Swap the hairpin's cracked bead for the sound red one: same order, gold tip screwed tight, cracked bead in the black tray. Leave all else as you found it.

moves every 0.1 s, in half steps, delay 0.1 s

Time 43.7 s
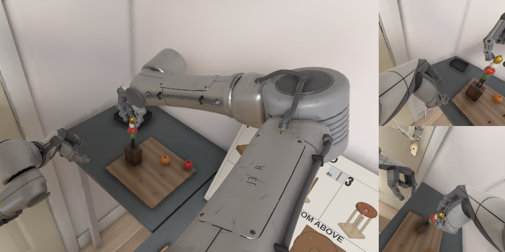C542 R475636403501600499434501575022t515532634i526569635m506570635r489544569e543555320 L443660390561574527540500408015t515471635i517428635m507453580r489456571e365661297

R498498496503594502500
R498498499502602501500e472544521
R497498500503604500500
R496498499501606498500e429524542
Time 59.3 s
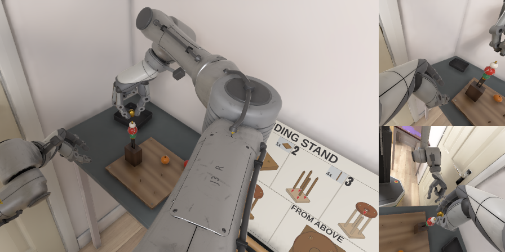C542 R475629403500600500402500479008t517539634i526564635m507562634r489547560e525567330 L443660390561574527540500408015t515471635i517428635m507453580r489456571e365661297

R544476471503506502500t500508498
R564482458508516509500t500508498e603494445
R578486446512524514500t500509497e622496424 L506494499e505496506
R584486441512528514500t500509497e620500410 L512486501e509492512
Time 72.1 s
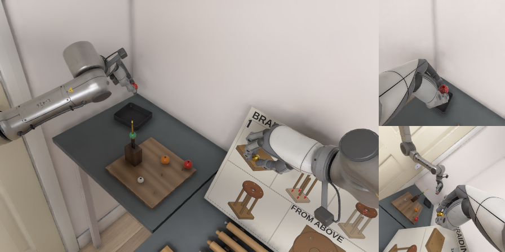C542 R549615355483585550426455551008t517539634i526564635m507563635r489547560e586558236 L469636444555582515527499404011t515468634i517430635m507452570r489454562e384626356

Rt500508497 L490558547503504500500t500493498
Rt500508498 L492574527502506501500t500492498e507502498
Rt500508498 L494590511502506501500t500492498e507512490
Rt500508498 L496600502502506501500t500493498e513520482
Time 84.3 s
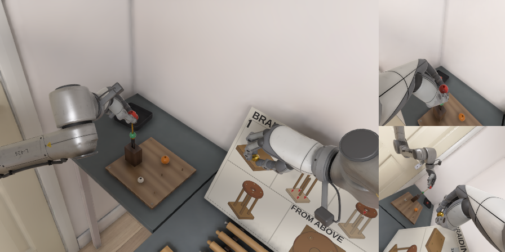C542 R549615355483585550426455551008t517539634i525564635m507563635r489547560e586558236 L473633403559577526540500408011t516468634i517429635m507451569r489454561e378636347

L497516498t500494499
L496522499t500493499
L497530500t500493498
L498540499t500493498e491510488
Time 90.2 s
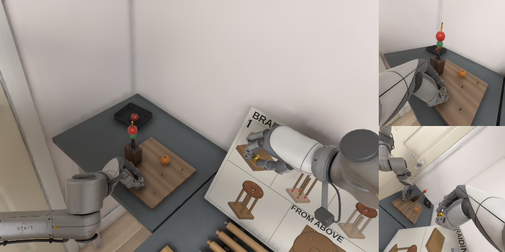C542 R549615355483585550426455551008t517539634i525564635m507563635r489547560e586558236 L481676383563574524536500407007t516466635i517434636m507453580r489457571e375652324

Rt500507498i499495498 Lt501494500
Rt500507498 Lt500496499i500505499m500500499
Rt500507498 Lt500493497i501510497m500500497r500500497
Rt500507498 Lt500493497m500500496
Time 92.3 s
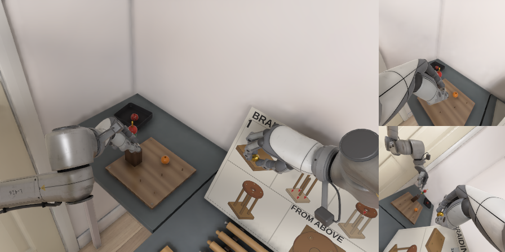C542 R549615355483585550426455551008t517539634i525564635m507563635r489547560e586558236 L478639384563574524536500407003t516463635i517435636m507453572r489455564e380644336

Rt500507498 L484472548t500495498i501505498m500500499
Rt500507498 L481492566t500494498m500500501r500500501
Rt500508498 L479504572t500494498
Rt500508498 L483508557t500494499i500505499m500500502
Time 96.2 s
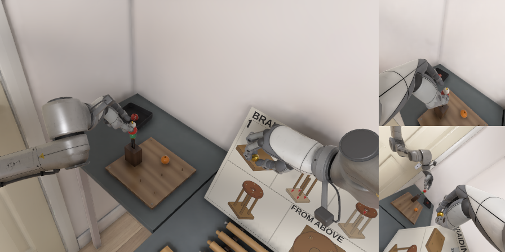C542 R548615355483585550427455551008t517539634i526564635m507563635r489547560e586558236 L470638402562574524536500407015t515471634i516427636m507453579r489457571e373640341

R447504531491500496500t500507498 L438510476
R428508543486500495500t500507498 L441534476
R415510554483500492500t500508498i499494498 L438558473500498500500
R407512558482500491500t500509497i499493498m499497499e481462613 L436572472501494498500e434522438
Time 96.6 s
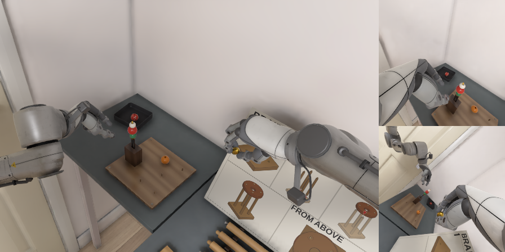C542 R537617362485589542425461554008t517539634i526564635m507563635r489547560e585556246 L457642396562574524536500407015t515471634i516427636m507453580r489457571e361643336

R404510558482500491500t500511497m499496499e473460617 L436574472500494500500
R404510558482500494500t500511496i499493497e465472616 L442566474500496500500
R406512559482500494500t500511496i499492497e459488614 L460548480500496500500
R406512559482500491500t500510497 L475530486
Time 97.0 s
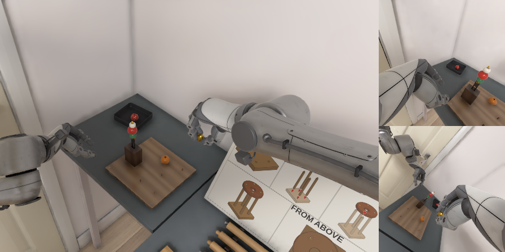C542 R517620375489595529423474559007t517540634i526563635m506562635r489547560e580549270 L445658391561574527540500408015t515471634i516427636m507453580r489457571e347647323

R407514561482502491500t500511497 L488514493
R406514559480502493500t500511497
R406514559482500494500t500511497i498493498
R406514559483500492500t500510497e418506603
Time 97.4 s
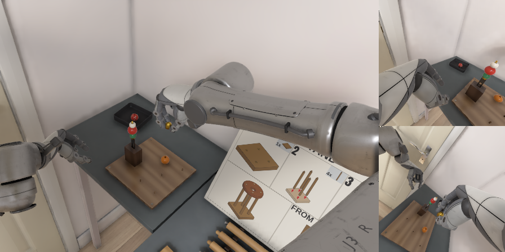C542 R498624388495599514423487562007t517540634i527563635m506562635r489547560e569550294 L443660390561574527541500409015t515471634i516427636m507453580r489457571e344648319

R407512558483500492500t500509497i498494498m500497499e410504597
R413512553485500494500t500507497i498495498m501498499e407508588
R429516542491500496500t500506498
R451520529497500498500t500506499m500499500
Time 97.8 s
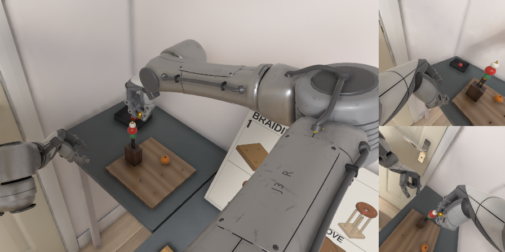C542 R479628400499600501422499562008t517539634i526563635m507562635r489547560e550551314 L442660390561574527541500409015t515471634i516427636m507453580r489457571e344648319

R475524514t500510497i499494498m500497499
R490524503t500511497
R500514497t500507498i499495499m500498499
Rt500506498i499496499m500499499
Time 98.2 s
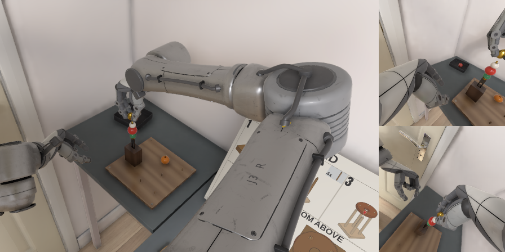C542 R474633403500600500422500563007t517539634i526563635m507562635r489547560e543555320 L442660390561574527541500409015t515471634i516427636m507453580r489457571e344648319

Rt500505499r500499501
Rt500505499i499496499
Rt500505499m500499500r500499502
Rt500505498i499497499
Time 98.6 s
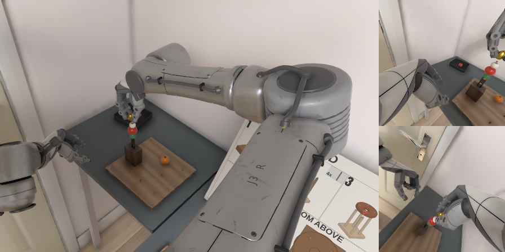C542 R474633403500600500422500563008t517539635i526564636m507563635r489546561e543555320 L442660390561574527541500409015t515471634i516427636m507453580r489457571e344648319

R502498497t500504499r500499502 L502498497
R505498496t500504499r500499502 L504498498
Rt500504499
Rt500504499r500500501
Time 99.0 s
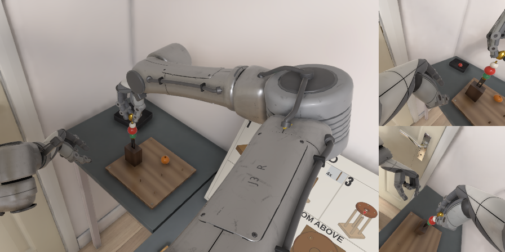C542 R475633403500600500422500563009t516538635i525564635m507563635r489545564e544555320 L443660390561574527540500409015t515471634i516427636m507453580r489457571e345648319

Rt500504499r500500501
hold
R500500497
R501504498
R501506498
R501504496
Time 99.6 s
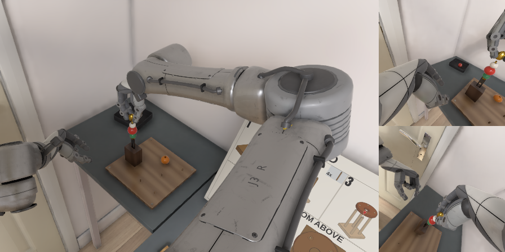C542 R475634403500600500422500563009t516538635i525564635m507563635r489545565e544555320 L443660390561574527540500409015t515471634i516427636m507453580r489457571e345648319

R501502496
R500502497
R500504497
R500504497
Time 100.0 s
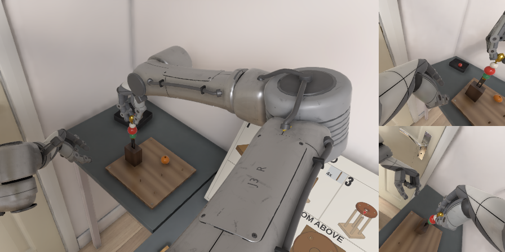C542 R475635403500600500422500563009t516538635i525564635m507563635r489545565e544556320 L443660390561574527540500409015t515471634i516427636m507453580r489457571e345648319

R500502497
R500502497
hold
hold
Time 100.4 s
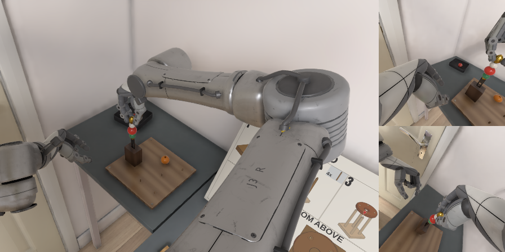C542 R475636403500600500422500563009t516538635i525564635m507563635r489545565e543557320 L443660390561574527540500409015t515471634i516427636m507453580r489457571e345648319

R502500497498530499500e500492500
R501500496498556499500
R498500493500568500500
R498502493500582500500
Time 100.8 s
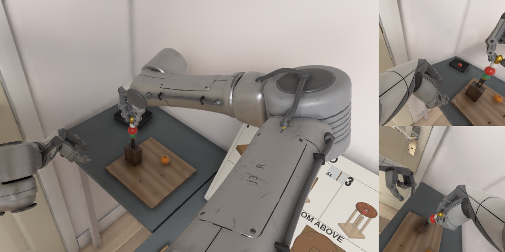C542 R475636403501600499436501577009t516538635i525564635m507563635r489545565e544555320 L443660390561574527540500409015t515471634i516427636m507453580r489457571e345647319

R498500496502596501500t500505498
R497500498503606500500t500505498
R497500498501608498500t500505498m500498499e446536532
R495500496501608498500t500508498i499495499m500497499r500500499
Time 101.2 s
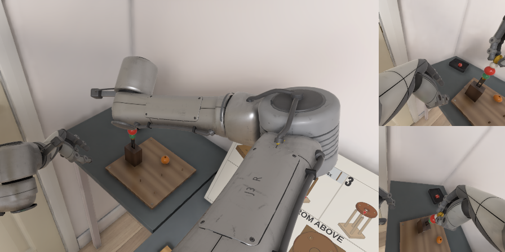C542 R475636403499600499498501600008t517539634i525564635m507563635r489545565e542565321 L443660390561574527540500409015t515471634i516427636m507453580r489457571e345648319

R497500498500608497500t501512497i499493498m500495498r500501497e413518543
R497498498500608497500t501513496
R498500496500608497500t500511496r500501497e397522538
R498500496497606498500t500508498i499495498m500497499e393512533
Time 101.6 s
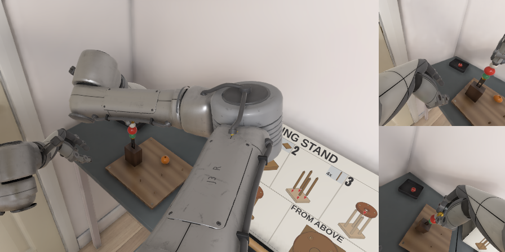C542 R474636403499600500571501571007t517539634i526563636m507563635r489546562e526569330 L443660390561574527540500409015t515471634i516427636m507453580r489457571e345648319

R498500496497604498500t500506498m500498499e388484529
R498500496497572498500t500506498i499496498e417474518
R499498494498530499500t500506498
Rt500508498i499495499m500497499
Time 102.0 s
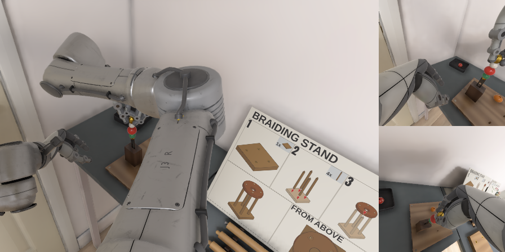C542 R473636403499600500600501509008t517539634i526563635m507563635r489546561e506568335 L443660391561574527541500409015t515471634i516427636m507453580r489457571e345648319

Rt500508498
Rt500508498
Rt500507498
R500498497500502500500t500503499i499498499m500499499 L500498497
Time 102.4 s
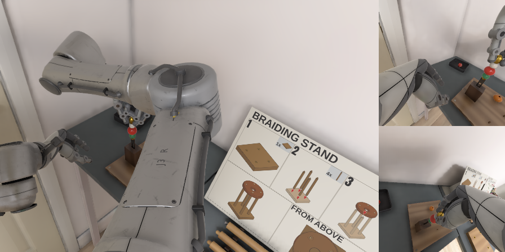C542 R474636403499600500600501507008t517539634i526563636m507563635r489546561e506567336 L443660390561574527540500409015t515471634i516427636m507453580r489457571e345648319

R501498498501504498500t500499500i500500499m500500499e485490504
Ri500501500m500501500e485484504
R501498496500498500500t500499500
R502498497500468500500i500501500m500501500e522480497
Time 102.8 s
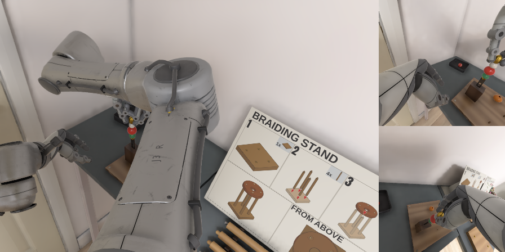C542 R473636403500600500600500505010t516538634i526564635m507564635r489546561e504565336 L443660390561574527540500409015t515471634i516427636m507453580r489457571e345647319

R504498498500426500500t500498500i500502500m500502500
R504498495499398502500t499495500i500505500m500506500r500500501
R505498494499390502500t499495500m500506500r500498505
R504498495500390503500m500503500r500499506
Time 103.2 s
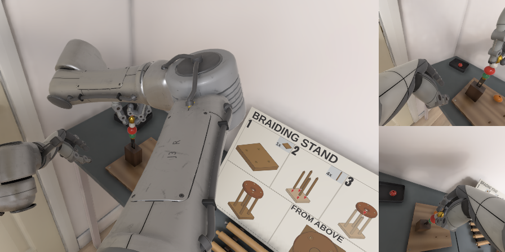C542 R474636403501600499587500549015t516536634i526567636m507567635r489546561e515560334 L443660390561574527540500409015t515471634i516427636m507453580r489457571e345647319

R501498496500390503500t500498500i499500500r500499506
R502498497500390503500r500499505e587492457
R504496498500390503500r500499504
R504496498500390503500e555480466
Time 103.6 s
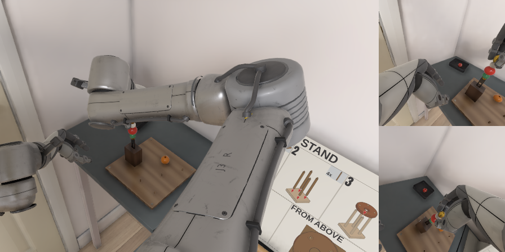C542 R474637403501600499524501597021t515532634i526570636m507570635r489544569e535557326 L443660390561574527540500409015t515471634i516427636m507453580r489457571e345648319

R502496497500392503500
R504496498500406503500r500500501
R504496501500428503500e468436509
R502494504502444504500e466456512
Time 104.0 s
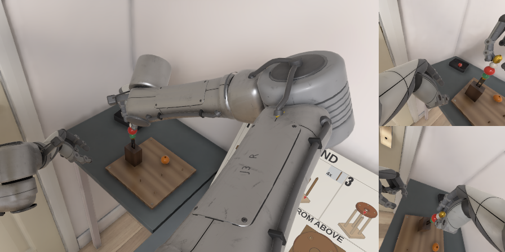C542 R474637402502600499449502586022t515532634i525569636m507570635r489544571e541549321 L443660390561574527540500409015t515471634i516427636m507453580r489457571e345648319

R500494503502452501500e495520506
R498496499500446500500e522592501
R501498496498430499500e519640502
R505500496499416502500t500501500i500499500
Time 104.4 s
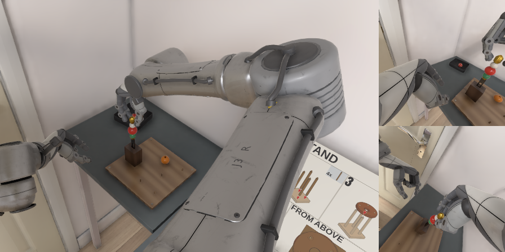C542 R474636403501600500419501559022t515532634i525569636m507570635r489544571e540552322 L443660390561574527541500409015t515471634i516427636m507453580r489457571e345648319

R504500498499406502500t501504500i500495500m500496500
R498498499498398499500t501505500i500495500
R495498496498422499500t501505500i500494500m500496500
R496498495497460500500t501504500m500496500
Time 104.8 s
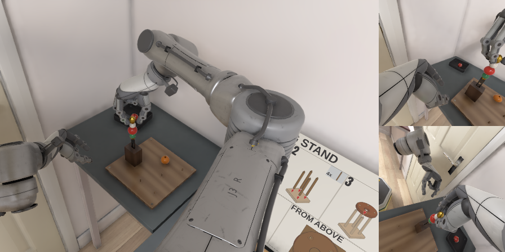C542 R475636404500600501400500496015t516535634i525566636m507567635r489544571e530571328 L443660390561574527541500409015t515471634i516427636m507453580r489457571e345648319

R502498494498486499500t500504499i500497499m500498500r500500499
Rt501510497i499495498m500497499r500500497
R505500496500530497500t501511496m500497498
R502498497501574496500t501512496i499493498m499495498r500500497e585482463
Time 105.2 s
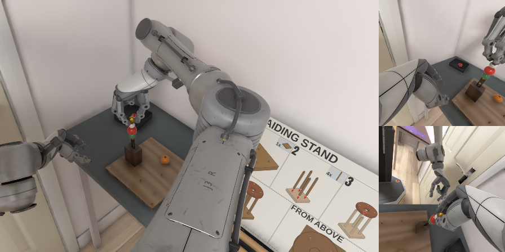C542 R474636403499600500403499477009t516538634i526563635m507564635r489544570e523572331 L443660390561574527540500409015t515471634i516427636m507453580r489457571e345648319

R504498495501598498500t501512496i499492497m499494497r500500497
R500498493503600502500t501514496i498491497m500493498r500500497e574430465
R498498493503588502500t501515495m500493497r500500497e532394481
R498498493502568501500t501516495r500501497e494384495
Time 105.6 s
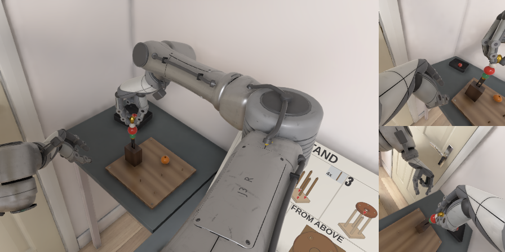C542 R475636403502600499408502538007t517539634i526562635m506563634r489544566e540564323 L443660390561574527540500409015t515471634i516427636m507453580r489457571e345648319

R498498496502554501500t501515495m500494497r500501497e466392505
R502498497502548501500t501514495m500495498r500501497
R500498493502544501500t500513496i499493498
R500500490500556500500t500512496m499496498r500501498
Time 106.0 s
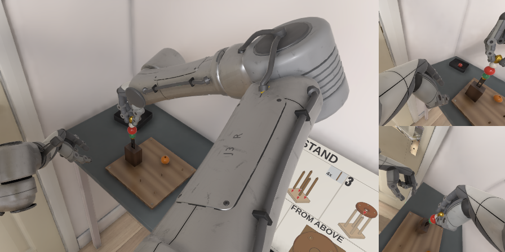C542 R474636403501600499433501574007t517539634i525562635m507563634r489545562e535541323 L443660390561574527540500409015t515471634i516427636m507453580r489457571e345648319

R500500493500578500500t500511496
R500498497502596501500t500510497i499494498m500496498r500501499e508564506
R498498499503604502500t500509497
R496498499503610500500t500510497e445526534
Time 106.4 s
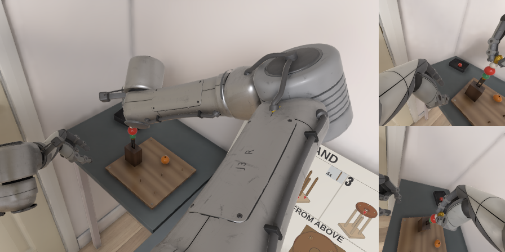C542 R475636402500600499481501598007t517539634i526562636m506563634r489546560e540551322 L443660390561574527540500409015t515471634i516427636m507453580r489457571e345648319

R497498498501610498500t500510497i498494498
R497498498500610497500t500510497e408514543
R500500497498612499500t500510497
R500498497498610496500t500510497e395526537
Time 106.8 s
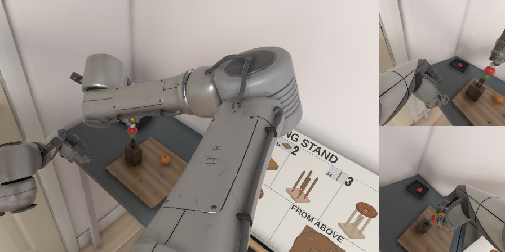C542 R474636403499600500558500581007t517539634i526562636m507563634r489546560e527555329 L443660390561574527541500409015t515471634i516427636m507453580r489457571e345648319

R498498496497610498500t500510497m500496499
R496498495498594499500t500506498i499496498m500498499
R498500493498556499500t500501500i500499500m500499500e442520511
R502498494498522499500t500499500i500501500m500501500
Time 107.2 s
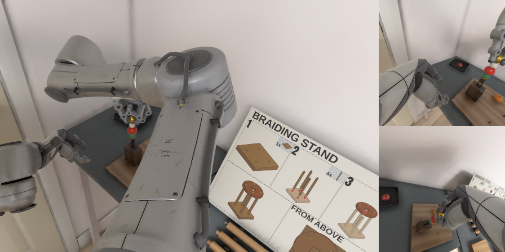C542 R474636403499600501598501518008t517539634i526562635m507563635r489546560e508561335 L443660390561574527541500409015t515471634i516427636m507453580r489457571e345647319

R502498494498508499500
R501500496498486499500i500501500m500501500
R500500497498442499500t500499500i500501500m500501500
R501498496500406500500t499496500i500505500m500504500e578472483
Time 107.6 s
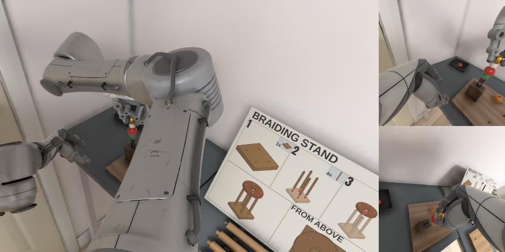C542 R474636403500600500599500512011t516537634i526564636m507565635r489546560e505561336 L443660390561574527540500409015t515471634i516427636m507453580r489457571e345648319

R503498492500394503500t499494500i499507500m500506500r500498504
R505498494500390503500t499496500i500505500r500499506e597474467
R504498495499388502500m500502501r500499507e593480462
R501498496499388502500m500499501r500499506
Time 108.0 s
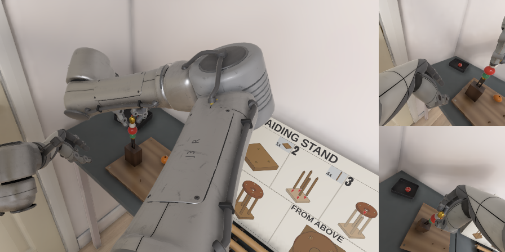C542 R474637403500600500566500575022t515532634i525570636m507570635r489545564e523555331 L443660390561574527540500409015t515471634i516427636m507453580r489457571e345647319

R501498496500388503500m500499500r500499505e581492458
R504498495500390503500
R504498495500390503500e532466477
R502498497499400504500
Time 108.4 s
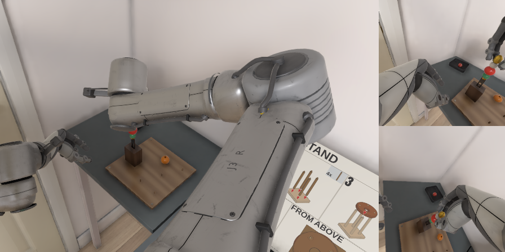C542 R474637402502600499489501599022t515531634i526570636m507570635r489544571e539552323 L443660390561574527540500409015t515471634i516427636m507453580r489457571e345648319

R502494501500426503500
R502492504502450504500e453440513
R502494501502460501500e476482509
R501494498502462501500
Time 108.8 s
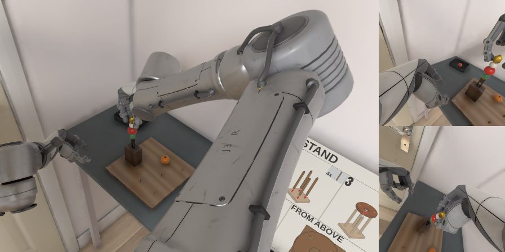C542 R474637403500600499436501577022t515531634i526570636m507570635r489544571e534539323 L443660390561574527541500409015t515471634i516427636m507453580r489457571e345648319

R499498494500460500500e540592497
R502498497498444499500e535628496
R504500498498426499500e505642506 Le502504507
R504500498500410500500t500503500i500496500m500498500
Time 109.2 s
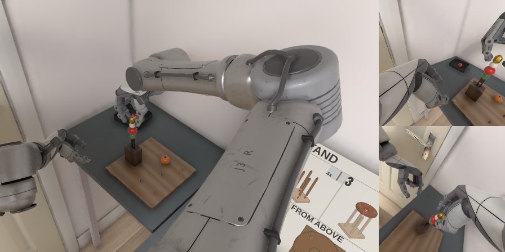C542 R474636403501600500415501552022t515531634i526570636m507570635r489544571e540554322 L443660390561574527541500409015t515471634i516427636m507453580r489457571e345648319

R501498498500400500500t501505500i500494500m500495500
R495498496499408502500t501505500i500494500
R496498495497444500500t501504500i500495500m500495500
R499500494498478499500t500503499i499497499m500499499
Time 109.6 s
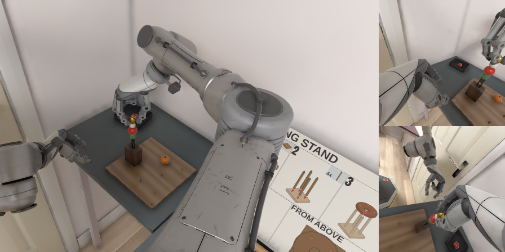C542 R475636403499600501401499487013t516536634i526565636m507566635r489544571e528572329 L443660390561574527541500409015t515471634i516427636m507453580r489457571e345648320

R504498495500492497500t501508497i499495498m500497498r500500498
R505498496500514497500t501515495i498493497m500495497r500500497
R501498498500558497500t501514496m500494498r500500497e562484474
R502498497501590498500t500510497i499495498m499495498r500500497
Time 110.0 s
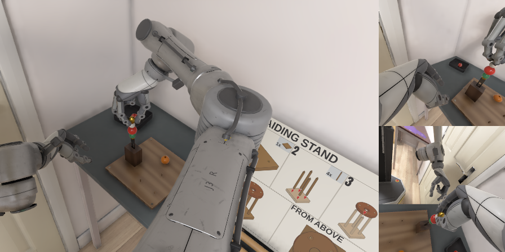C542 R475636403500600499402500481008t517539633i526562635m507564634r489544569e525572330 L443660390561574527540500409015t515471634i516427636m507453580r489457571e345648320

R502496494503596500500t500511496i499494498m499494498r500500497e583446459
R500498493502590501500t501513496i499493498r500500497e549418471
R496498495503574502500t500514496m500494498r500501497e513404490
R495498496503556502500t500514495m500493497r500501497e486404499
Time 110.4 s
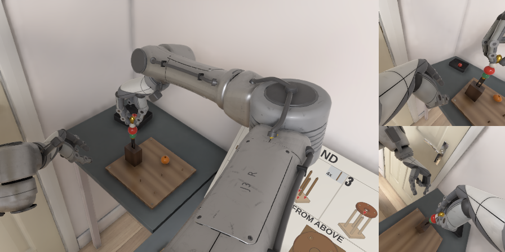C542 R475637403501600499411502545007t517539633i526562635m506563634r489544565e540560323 L443660390561574527540500409015t515471634i516427636m507453580r489457571e344648319

R498498496502544501500t500515495i498492497r500501497e458402509
R501498496500542500500t500514495
R500498493500540500500t500514495r500501498
R499500492500550500500t500514495
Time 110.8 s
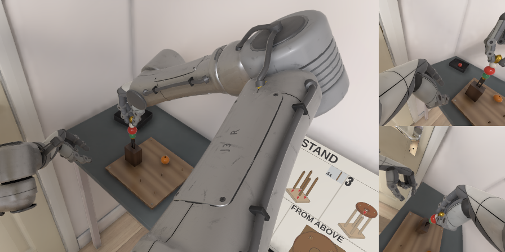C542 R474637403501600499433501575006t517540634i525561635m506563634r489545562e534539323 L443660390561574527540500409015t515471634i516427636m507453580r489457571e345648319

R500502493500576500500t500514495m500492497r500501499
R502498497502598501500t500514495e515568504
R500498500504610501500t500514495
R496498499503612500500t500514495e445526534
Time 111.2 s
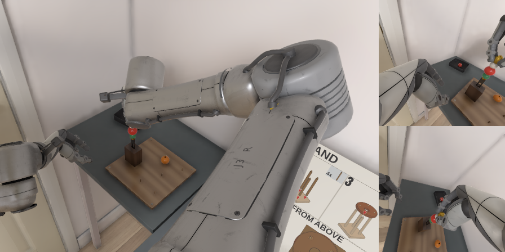C542 R475637402500600498480502598007t517540634i525562635m507563635r489546560e539549322 L443660390561574527540500409015t515471634i516427636m507453580r489457571e345648319

R497498498501612498500t500514495
R498498499500612497500t499514495i499493498e409512542
R500498497498612499500t499513495
R498498496498612499500t499513495m499493497e395528537
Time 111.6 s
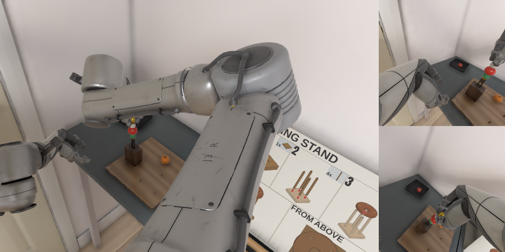C542 R474637403499600500558500581007t517539634i526561635m507563635r489546560e526554330 L443660390561574527541500409015t515471634i516427636m507453580r489457571e345648319

R498498496497612498500t499513496
R498498496498598496500t499513496i499494498
R498498493497558498500t499513496
R500498493498520499500t499512496m500494498
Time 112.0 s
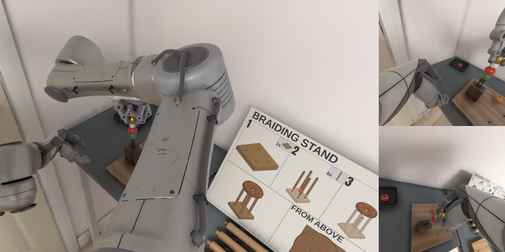C542 R474637403500600501599500515006t517539634i526561635m506563635r489546560e506560336 L443660390561574527541500409015t515471634i516427636m507453580r489457571e345648319

Rt499511496i498495498
Rt498511496
Rt498510497m500495498
Rt499508498i499496499m500496499
